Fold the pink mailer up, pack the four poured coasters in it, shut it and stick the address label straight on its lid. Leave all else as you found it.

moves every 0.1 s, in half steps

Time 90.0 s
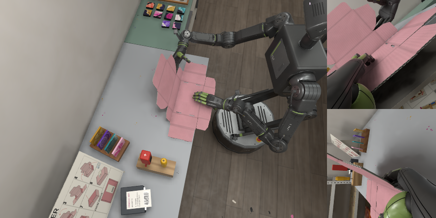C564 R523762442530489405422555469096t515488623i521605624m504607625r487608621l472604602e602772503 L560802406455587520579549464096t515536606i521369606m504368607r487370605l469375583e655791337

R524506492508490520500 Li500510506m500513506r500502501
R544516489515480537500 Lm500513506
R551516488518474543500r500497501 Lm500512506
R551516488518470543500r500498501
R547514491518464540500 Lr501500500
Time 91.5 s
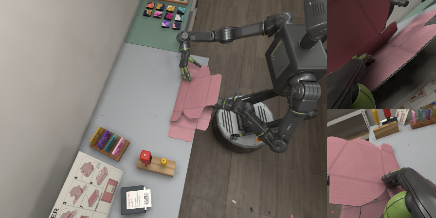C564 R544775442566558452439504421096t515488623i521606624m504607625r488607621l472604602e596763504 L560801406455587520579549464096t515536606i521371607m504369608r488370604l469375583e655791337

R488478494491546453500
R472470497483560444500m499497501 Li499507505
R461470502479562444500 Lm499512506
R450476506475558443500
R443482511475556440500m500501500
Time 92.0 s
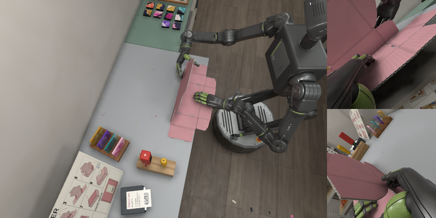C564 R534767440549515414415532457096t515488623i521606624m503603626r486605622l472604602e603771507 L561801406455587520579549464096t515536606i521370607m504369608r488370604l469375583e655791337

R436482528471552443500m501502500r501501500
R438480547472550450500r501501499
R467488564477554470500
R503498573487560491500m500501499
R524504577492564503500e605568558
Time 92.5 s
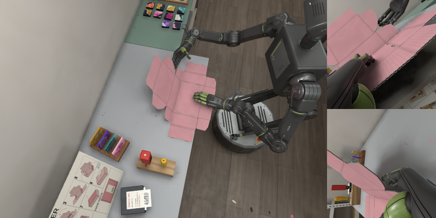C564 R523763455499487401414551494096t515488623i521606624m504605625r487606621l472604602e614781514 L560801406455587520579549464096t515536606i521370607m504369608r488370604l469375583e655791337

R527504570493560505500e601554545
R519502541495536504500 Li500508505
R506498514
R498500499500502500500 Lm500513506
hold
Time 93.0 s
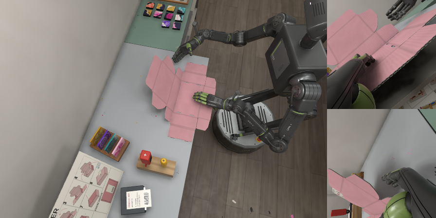C564 R526764463477484404414549513096t515488623i521606624m504606625r487606621l472604602e628788520 L560801406455587520579549464096t515536606i521370607m504369608r488370604l469375583e655791337

Lm500513506
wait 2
R499500497
R497500496
R497500496 Li501508505m501513506
L501520498
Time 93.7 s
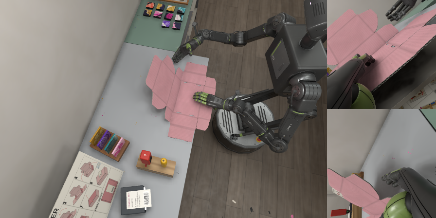C564 R525764463477484404414549512096t515488623i521606624m504606625r487606621l472604602e628788519 L560801406455587520579549464096t515536606i521370607m504369608r488370604l469375583e655791337

hold
hold
R501500516525492499500t500504501i500495501m500495500r500495500l500497502 L504502497495500488500
R501502534553484498500t500510501i500490501m500494500r500494500l500492504 L505482496495498484500m500513506
R501502546563480496500i500491501m500494501r500494500l500496502 L502464496494498481500i499506504
R503502542563480496500t500511500i500490500m500489500r500490500l500494503 L502450496491500478500
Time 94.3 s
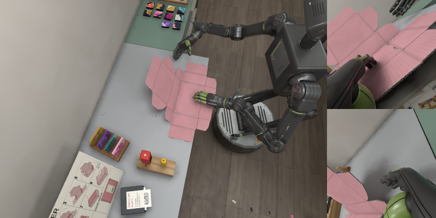C564 R526766469487514402413545518087t515497624i521596625m504600625r487600621l472598605e622779528 L561798405462591517583542464096t515536606i522377611m505379613r488369604l469375583e650789336

R504500540564480497500t500505500i500495500m500495500r500494500l500499501 L504426497484500465500i499496498m499502501
R505502539564480497500t500506500i500491500m500491500r500490500l500498501 L504408497478500451500t500496504i500499500m499496500r500505504l501504505
R503502538563480496500t500506500i500495500r500494500l500490503 L505396498478500451500t500495505i500499500m500494499
R504504536563480496500t500512500i500490500m500489500r500489500l500489503 L498396495482500457500t500492507i500504503m500499503r500509508l502508509e366412533
R505502534564480499500t500505500i500496500m500489500r500494500l500489501 L464426479489498472500t500495504i500504503m500502503r500504504l501503503e412422514
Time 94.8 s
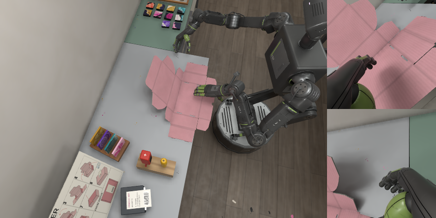C564 R527770480505568426410534526064t515508624i521585626m504588625r487587621l473586610e612762535 L563775403499600501592501460096t515532611i521376612m504377614r488375609l470379589e617774342

R506504532562480498500t500504500i500495500m500491500r500495500l500494499 L424460459497496487500t500493505i500509507m500504503r500508507l501507507
R507506530563480496500t500503500i500495500m500495500r500495500 L402482446501492494500t500491506i500506505m500505504r500505504l501504503
R505508530564480497500t500504500m500497500r500495500 L395488442502490496500t500492505i500508506m500510507r500510507l501508507
R505508530564482497500t500504500m500498500r500496500 L393490441498488495500t500493504m500510507r500506504l501505504
R506508528558482496500t500502500i500498500r500498500 L392490443495486493500t500495503i500510506m500509505r500511506l500508506
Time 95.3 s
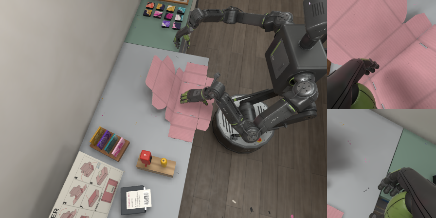C564 R528774492516597479406521526049t515514624i521578626m504578625r487579621l473580609e604750534 L538769390509600500594491467096t515520619i521386620m504388623r488386618l472390598e606761343

R505504516535488498500t500510499i500494499m500496499 L393490445494486490500t500494504i500513506m500513503r500514503l500514508
R504500506512496499500t500503500i500498500m500499500 L400492449492486489500t500493503i500514504m500513501r500513502
R502498501502500501500t500500501i500501500 L436494467494490495500t500489504i500512502m500511501r500512500
Rt500497500m500502500 L479496489496496500500t500486502i500512500m500512500r500513500l500501501
Rt500498500m500501500 Li500511499m500512500r500513500l500507503
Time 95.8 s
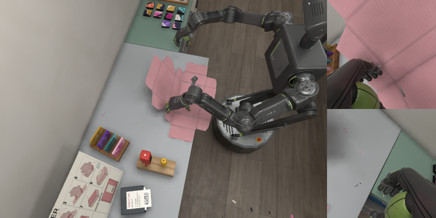C564 R528775495517598496404518524043t515518625i521576625m504576625r487578621l473580609e603748533 L518767380518598497595481476091t515510624i521404626m504404625r488403621l472404606e596748351

Lt500495500i500511500m500512500r500513500l500513503
L501500498t500489500i500512500m500512500r499512500l500508502
Lt500488500i500506500m500505500r499505500l500506500
Lt500489500i500505500m500505500r500504500l500505500
R504498500 Lt500490500i500503500m500503500l500506500
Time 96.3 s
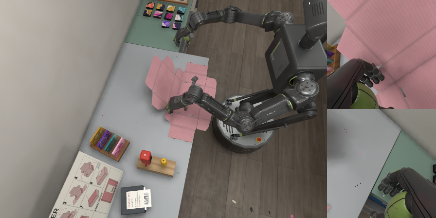C564 R528775495517598496404517524045t515517624i521577625m504577625r487578621l473580609e603748533 L518767380517598496596482476056t515491624i521420625m504420625r487420621l472416609e596748351

R504498500 Lt500494500i500506500m500504500
Lt500498500i500502500m500501500
Lt500495500i500503500m500502500
Lt500498500i500498500m500499500
B500503500
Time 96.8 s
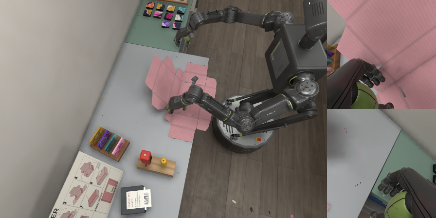C564 R528775495517598496404517524045t515517624i521577625m504577625r487578621l473580609e603749533 L518767380517598496596482476044t515483625i521425625m504424625r488422621l472420609e596748351

Lm500499500 B498515500
B496529500
B495539499
B495541500
B496533500
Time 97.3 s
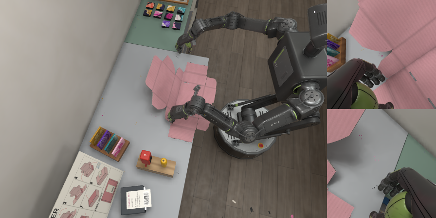C564 R531774482517598496404517524045t515517624i521577625m504577625r487578621l473580609e605748518 L520767366517598496596482476046t515483625i521423625m504423625r488422621l472420609e599749335

B498518500
hold
hold
hold
hold
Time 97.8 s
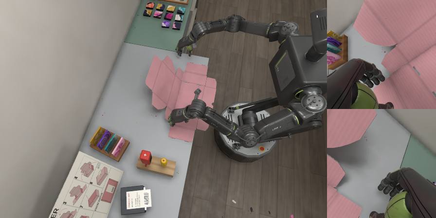C564 R531775477517598495405518524045t515517624i521577625m504577625r487578621l473580609e606749514 L520767362517598495595482476046t515483625i521423625m504423625r488422621l472420609e599748332

hold
hold
hold
hold
hold
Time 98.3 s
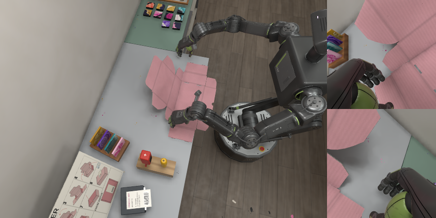C564 R531775475517598496404517524045t515517624i521577625m504577625r487578621l473580609e606749513 L521768360517598496596482476046t515483625i521423625m504423625r488422621l472420609e599748331

R504512444 L472514481
R504524396 L442532468502500501500
R502518416 L433546490
L442546522499500502500
R504498500 L468526528
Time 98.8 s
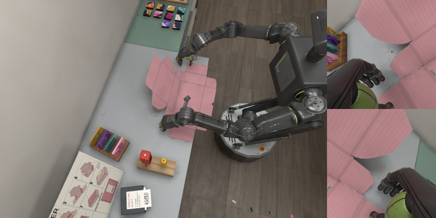C564 R531778460517598496405517524045t515517624i521577625m504577625r487578621l473580609e602751505 L507777358518598497595482476046t515483625i521423625m504423625r488422621l472420609e594742341

hold
hold
hold
hold
hold
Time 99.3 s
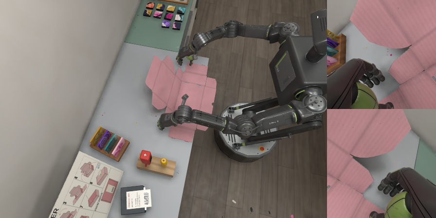C564 R532778461517598496404517524045t515517624i521577625m504577625r487578621l473580609e602751506 L506777360517599496596483476046t515483625i521423625m504423625r488422621l472420609e593741343

R510520498 L512520499
R518540496 L520540497
R516540495 L518540496
R511526497 L513524497
R512514499 L511514505
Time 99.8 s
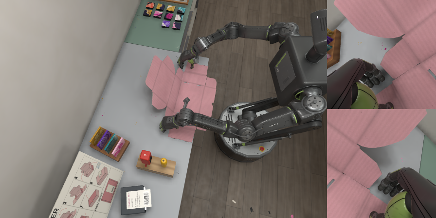C564 R534786460517598496404517524045t515517624i521577625m504577625r487578621l473580609e605756507 L508785359517599496596483476046t515483625i521423625m504423625r488422621l472420609e596749340

R517508502 L513508514
R518502505 L518504518
R521500506 L524504519i501500500
R532500512 L535504520
R540500518 L545504521
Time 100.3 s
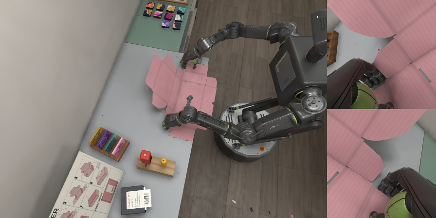C564 R540787461516599496404517524045t515517624i521577625m504577625r487578621l473580609e608757510 L513786364516599496596484477046t515483625i521423625m504423625r488422621l472420609e599754338

R545500523500498500500 L552504522
R540500523e526498533 L547504522
R524500515 L531504514499498497500
R509500505501500498500
Ri499500500
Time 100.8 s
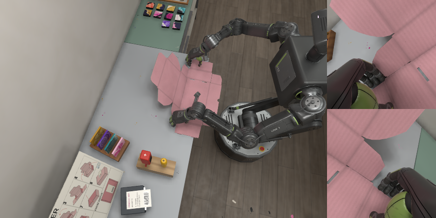C564 R547787466516599496404517523045t515517624i521577625m504577625r487578621l473580609e613758517 L522786368515599496596484478046t515483625i521422625m504423625r488422621l472420609e603760334

Li501501501
R502494496t500494500i499506500m500506500r500505500l500505500 L506498501499504497500t500506500i501494501m500494500r500494500l500494500
R503464481496498503500t500493500i500508500m500507500r500506500l500504500 L512468506501512498500t500512500i501487501m500489500r500489500l501492500
R506430458493498510500 L522440514503522499500i501485500l501493500
R515428427487498516500i501502500l500503500 L538440522504540502500i500491499
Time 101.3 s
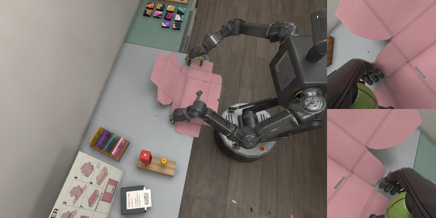C564 R547780461513599494403515522058t515511624i521584625m504583625r487583621l473584609e611756515 L524780370516599496594484469066t515493625i522411626m504413625r488413621l473412609e602758333

R522446404485496521500 L554460530505554503500i499499499
R532460393485494526500 L552478538507560504500i499503500
R539468392484494528500 L543486542507562504500
R547478394485492530500e488522458 L535492545508562502500
R555486396487492534500e489524456 L527496548508560502500
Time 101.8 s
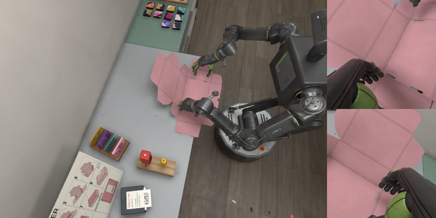C564 R555770436493598480401496517059t515510624i521584625m504584625r487584621l473587609e606760504 L535774379509599493568489428069t515495625i521411626m504412625r488411621l473412609e603759332

R567496399488490537500 L521500547507560504500
R575506406491486540500 L517504547507560504500
R581518416494482546500 L512506547507560504500
R585528426496480552500e523544478 L508510547507560504500
R585538449499474555500e534538508 L507514544509562505500
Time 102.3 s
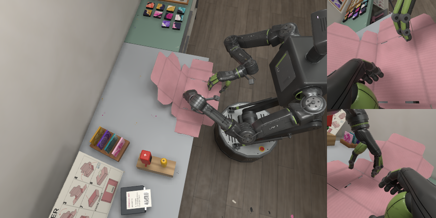C564 R575772408456584468411455504059t515510624i521584625m504584625r487584621l473587609e608771494 L539776393503600497512496401069t515495625i521412626m504412625r488411621l473412609e599756341

R574544473500470556500e545530539 L507512539509558505500e480474535
R558548500506466555500e550512573 L505506525505534503500e488478519
R545548523508462554500e549486597
R525548544509460552500e548458612 L502498501
R510544555512462547500e543444605 L503498499500500500500
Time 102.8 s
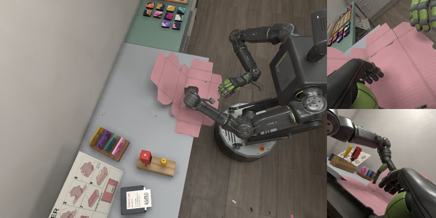C564 R589784409433556452447418478059t515510624i521584625m504584625r487584621l473587609e620772513 L540778398500600500485500401069t515495625i521412626m504412625r488411621l473412609e596753345

R502528539511476528500
R498510517
hold
R498498499500500500500
R500498500
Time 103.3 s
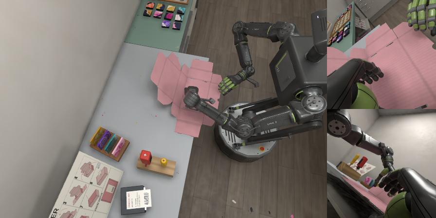C564 R589787413432550446460414469059t515510624i521584625m504584625r487584621l473587609e624766521 L540778398500600500485500401069t515495625i521412626m504412625r488411621l473412609e596753345

hold
hold
hold
L501498498
R501496498 L502498496
hold
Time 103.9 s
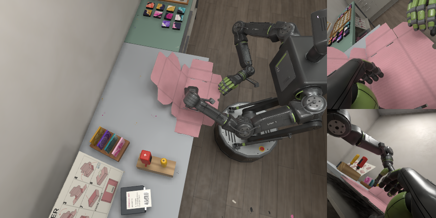C564 R589787414432550447460414469059t515510624i521584625m504584625r487584621l473587609e624766521 L540778398500600500485500401069t515495625i521412626m504412625r488411621l473412609e596753345

hold
hold
R501498503 L501522503
R498498504 L502544505500502500500
R485500508 L503544504
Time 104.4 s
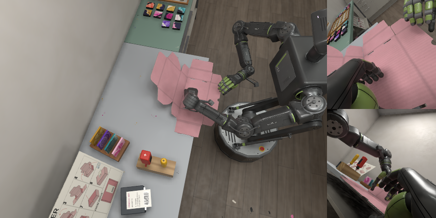C564 R589787414432550447460414469059t515510624i521584625m504584625r487584621l473587609e624766522 L540783399501600500484500401069t515495625i521412626m504412625r488411621l473412609e597755346

R470500510499502502500 L502532501
R461500511 L503524499499500502500
R459496510501502498500 L503520499
R468472506506506492500e481474502 L504522497
R478450500511514483500e470470493 Lt500499500
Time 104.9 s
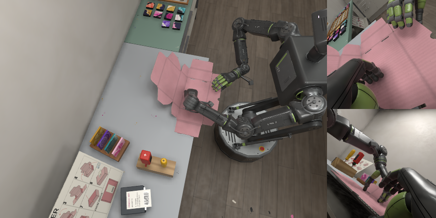C564 R579784417432554451456416469061t516508624i521584625m504584625r487584621l473587609e622762523 L540787399499600501484501401069t515496624i521412626m504413625r488411621l473412609e598757346

R477442497514524478500e457474478 L502522496i500499500m500498501
R472446497516530472500 Lt500498500
R464454500517534466500t499505500 Li500499499
R458460503516538463500t499507500 Lm500497500
R452466507513540466500 Lt499497500
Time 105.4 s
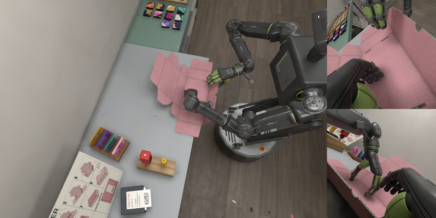C564 R570773418441578480426437477065t515504624i521584625m504584625r487584621l473587609e608755512 L539787399499600501484501401069t516496624i521411625m504412624r488411621l473412609e598757346

R447472511510538467500t499510500e450470443 Lm500497501
R444482514508534471500e462470456
R443490516506528476500t499512500e475480469 Li500500501m500497502
R443502516503522481500t499513500e486488484 Li500501501
R444510517501516485500t499513500
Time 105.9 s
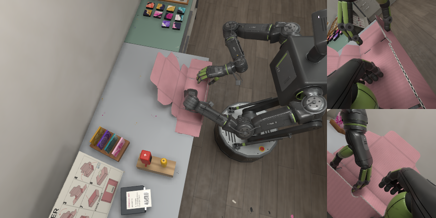C564 R556772423458591498409458495062t514507624i521584625m504584625r487584621l473587609e600750502 L539787399499600501484501401069t516495624i521411625m503412625r488411621l473412609e598757346

R451518513501508489500t500513500
R458522512501504494500 Lt498498501
R473516509
R492502503500500500500 Lm501497502
R522478496499500497500 Li501501500
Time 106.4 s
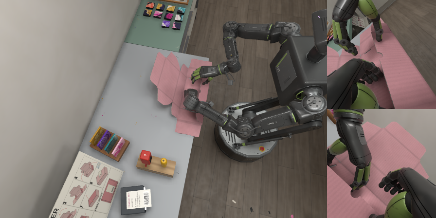C564 R551775424463593499407463497055t515514625i521584625m504584625r487584621l473587609e600750502 L539787399499600501484501401069t516495625i521411626m503412625r488411621l473412609e598757346

R547454491499500493500t500508500i500495500m500495500r500495500l500495500 Lt498498500
R553440502496504482500t500501500e488470494 Lt499498500i500501500m501499501l499497500
R544442527488510471500t500498500i500495500m500494500r500495500l500490500e496468512 Lt499493500i500503500m500501500
R526468572476518468500i500495500m500495500r500495500l500495500 Lt499489500i499505500m500503500
R511500611468524470500i500489500m500490500r500490500l500491500 Lt499491500
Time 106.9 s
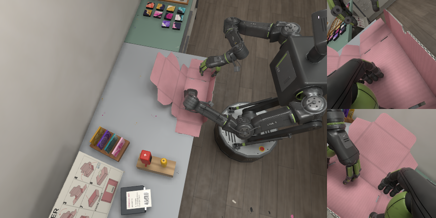C564 R562763430480598491402481507047t515515624i521578625m504577625r487578621l473577609e600745506 L539787399499600501484500401068t516494625i521413625m504411625r488411621l472409609e597757346

R494522625464524477500t500505500i500498500m500499500r500495500l500498500 Lt499494500i500503500m500502500
R480530618463520484500t501517497i499495499m500498499r500497500l500497500 Lt499495500i500502500
R461536608464512491500t500510500i500495500m500495500r500495500l500495500e605504594 Lt499496500i500501500m501501500
R443542599466506501500t500503500i500495500m500495500r500495500l500495500e600498578 Lt499497500
R432548593465502507500t500500501i500496500m500496500r500495500l500495500 Li500499500m501500500
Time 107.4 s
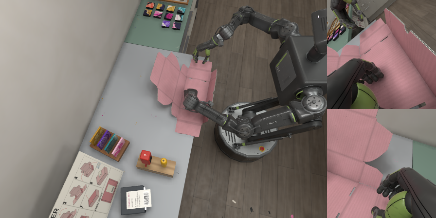C564 R554772460490592461403500524028t515526624i521568625m504569625r487568621l473570609e626748533 L539787399499600501484500401067t516495624i521414625m504413625r488411621l472409609e598756346

R434548585469502509500t500502500i500495500m500495500r500495500l500495500 Lt499498500
R458528552480502508500t500503500r500495500l500495500 Lm500499501
R485508517t500503500i500496500m500496500r500495500l500495500
Rt500503500i500495500m500495500r500495500l500495500
R500500496t500504500i500495500m500495500r500495500l500495500
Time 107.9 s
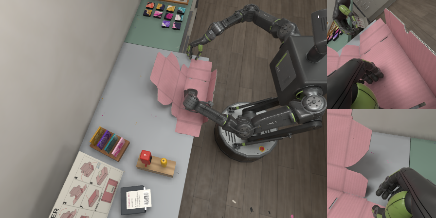C564 R544778472486584447403500525019t515529624i521562625m504564625r487561621l472563609e635749538 L539787399499600501484501401067t516495624i521413625m504412625r488411621l472409609e597757346

Rt500504500i500495500m500495500r500495500l500494500
Rt500504500i500495500m500495500r500495500l500494500 Lt499499500
R500500496t500504500i500495500m500495500r500495500l500494500
R500502496t500504500i500495500m500495500r500495500l500495500
Rt500504500i500494500m500495500r500496500
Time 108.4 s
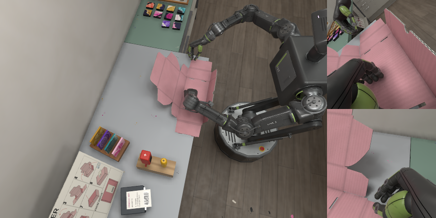C564 R545779471486584447403500525004t516535624i521554626m504555625r487553622l472553609e635749538 L539787399499600501484501401068t516495624i521414625m504413625r488411621l472409609e598757346

Rt499504500m500495500
Rt499504500
Rt500504500
R474502502496500503500t500505500
R428510508487502507500t500503499i500498499m500499500
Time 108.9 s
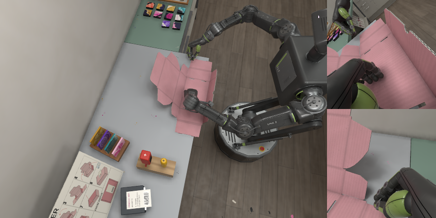C564 R540779472485582445403499525000t515540625i521551626m504551625r487551622l472553609e634750537 L539787399499600501484501401068t515495624i521413625m504413625r488411621l472409609e598757346

R402514508482502509500t502514494i499492496m500496498
R400516503484504510500t502517493i499490496m500495498
R423510488486506511500t501508497i499495498m500498499
R460502464490506511500t501501500i500497499m501500500
R493498452495508511500i500497499
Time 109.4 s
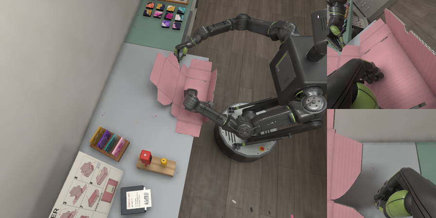C564 R521782467476573436404494529000t515542624i521551626m504549625r487551622l472553609e623757527 L539787399499600501484501401068t516495624i521414625m504413625r488411621l472409609e598757346

R517498453499510511500
R538498461501510512500e521522502
R552498468504512513500e532524507
R558500469510514512500t501507497i499495498m500498499
R562508458515514510500t502517491i498486494m500494497
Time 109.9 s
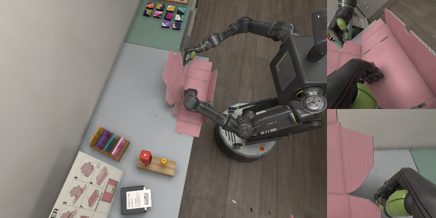C564 R532779460460571443410481539000t516548622i522554627m504551625r487551622l472553609e629764527 L539787400499600501484501401068t515496624i521414625m504413625r488411621l472409609e597757346

R551512443525512508500t503525484i498478490m500490495
R535512428535510502500t503517490i498482492m500492496
R511510418545506496500t502508495i500487495m501494497
R493490427553504493500t501501499i501493498m501498499
R484488434551500488500t500493501i499499500m501500500 Li500498500
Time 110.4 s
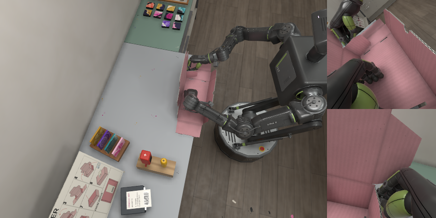C564 R536779446456587477413466536000t515547621i523552626m504549625r487551622l472553609e619770513 L539787399499600501484501401066t516496624i521415625m504415625r488411621l472409609e598757346

R481488432542498488500t500500499i498496499m500499500
R494494459517496493500t501500500i499495498m500500499r500501500l500501500
R522500509481494502500t500495502i500500499m500506500r500505500l500505500e528504537
R556502544469492495500t500488503i500507499m500508501r500508500l500509500e562502581
R580496554478490477500t499486503i500511501m500512502r500508500l500507500e557482585
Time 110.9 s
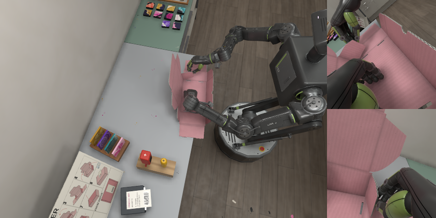C564 R540778445461589476411470533000t515541622i522555626m504553625r487555621l472557609e617768512 L539787399499600501484501401066t516496624i520417625m504414625r488411621l472409609e598757346

R582492560479486471500t500485502i499513500m500513500r501508500l500511500
R568498577470486480500t500478501i499520500m500519500r500518500l500516501
R547504584464488491500t501471501i499522500m500530500r500525501l500529499
R524506573463492497500t500465500i500533499m500535500r500533501l500532495
R501502550468494502500t500470497i500530497m500526500r500532499l498527492
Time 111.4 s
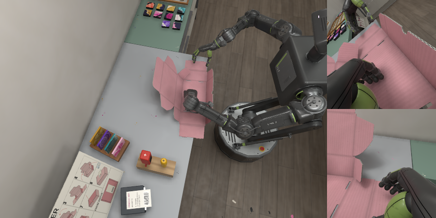C564 R556779464478581446404493528080t515498625i521593627m504594626r487591623l472594607e641758536 L539787399499600501485501401066t516497624i520417625m504415625r488411621l472409609e598757346

R485498526475496505500m500520499l500516493
R475498510481496506500i500509498m500510499r500512498l501508495
R473500504484494505500t501497499r500505499
R473500504483496503500
R473500504483496503500t500499500l499503498
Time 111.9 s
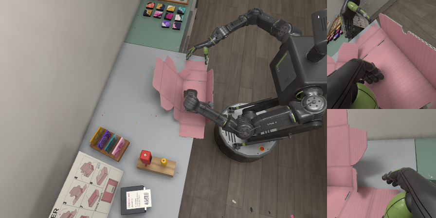C564 R549778466478569431403494525096t516486622i521608623m504608625r487608621l473603603e645756539 L539787399499600501485501401066t516497624i520417625m504415625r488411621l472409609e598757346

R473500504482496504500
R475500505482496504500
R475500505482496504500
R475498505482496504500
R473500504482496504500
